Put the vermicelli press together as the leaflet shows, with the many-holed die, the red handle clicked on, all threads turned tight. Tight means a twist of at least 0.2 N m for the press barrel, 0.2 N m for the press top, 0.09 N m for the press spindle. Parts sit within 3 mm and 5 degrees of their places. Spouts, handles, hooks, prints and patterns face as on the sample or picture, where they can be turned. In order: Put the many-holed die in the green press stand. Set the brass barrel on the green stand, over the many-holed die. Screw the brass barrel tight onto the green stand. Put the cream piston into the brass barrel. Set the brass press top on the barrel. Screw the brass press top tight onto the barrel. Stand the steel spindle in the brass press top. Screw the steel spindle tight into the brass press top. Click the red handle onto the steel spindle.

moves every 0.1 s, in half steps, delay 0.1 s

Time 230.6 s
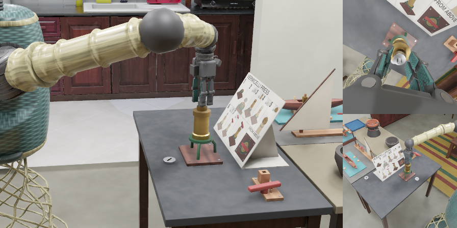C520 R528638681500600500562500421042e493558569

R500500500502396499500e506526491
R500500500502396499500
R500500500500396500500
R498500501500396500500
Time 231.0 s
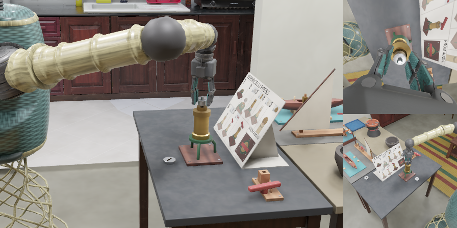C520 R528638681500600500599500489042e494562567

R498500501500398500500e505522497
R498498501500404500500
R500500500500424500500
R501500502500450500475
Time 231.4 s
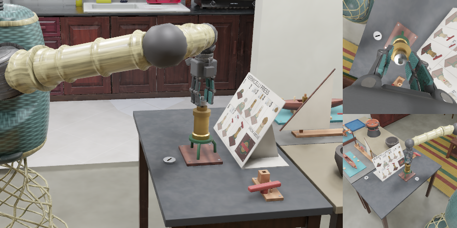C520 R528638681500600500583500555042e495566566

hold
R498500501500508500500
R497500499500550500500
R497500499500586500500e497490499
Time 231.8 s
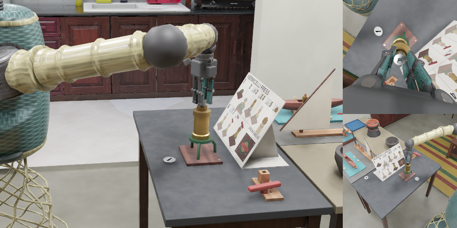C520 R528638681500600500587500550028e495565567

R497502499500600500500
R498502501500604500500
R498502501498604501500
R498500501498604501500e497484507
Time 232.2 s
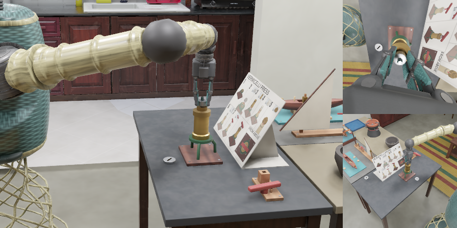C520 R528638681500600500597500475028e494562568

R498500501500602500500
R500500500500602500500
R500500500498602501500
R500500500498602501500e496482505
